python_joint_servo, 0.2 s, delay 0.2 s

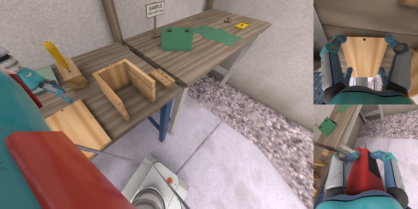R joints -18 57 -12 125 -132 29 -11, 378 -330 1023, 72 41 -56, -39 -43 -81, 34, tips 0 -24 122, 22 0 122, 0 23 122, -25 0 122. L joints 13 103 -87 128 43 -23 -87, 99 465 927, -2 -13 -99, 79 60 -9, 109, tips 0 61 124, 61 0 124, 0 -61 123, -62 0 123. Torso joints 642. Base. Head 35 55. Camera 135 41 1225, 47 33 -82, 57 -82 0
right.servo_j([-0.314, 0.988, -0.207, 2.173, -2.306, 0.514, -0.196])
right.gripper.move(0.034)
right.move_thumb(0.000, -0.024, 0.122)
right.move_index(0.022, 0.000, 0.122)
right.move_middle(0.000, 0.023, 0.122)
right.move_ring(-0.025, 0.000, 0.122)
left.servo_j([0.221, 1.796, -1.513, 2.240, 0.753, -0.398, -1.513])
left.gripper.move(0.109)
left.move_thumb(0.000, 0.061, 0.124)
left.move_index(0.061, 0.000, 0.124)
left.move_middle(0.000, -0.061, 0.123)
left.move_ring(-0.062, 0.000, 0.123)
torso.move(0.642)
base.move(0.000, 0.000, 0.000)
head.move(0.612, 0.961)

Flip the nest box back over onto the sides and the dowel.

right.servo_j([-0.315, 0.989, -0.205, 2.175, -2.307, 0.515, -0.195])
right.gripper.move(0.019)
right.move_thumb(0.000, 0.014, 0.090)
right.move_index(-0.025, 0.000, 0.073)
right.move_middle(0.000, -0.025, 0.073)
right.move_ring(0.024, 0.000, 0.071)
left.servo_j([0.213, 1.776, -1.520, 2.225, 0.731, -0.396, -1.536])
left.move_index(0.062, 0.000, 0.124)
left.move_middle(0.000, -0.061, 0.124)
left.move_ring(-0.061, 0.000, 0.124)
base.move(0.000, 0.000, -0.001)
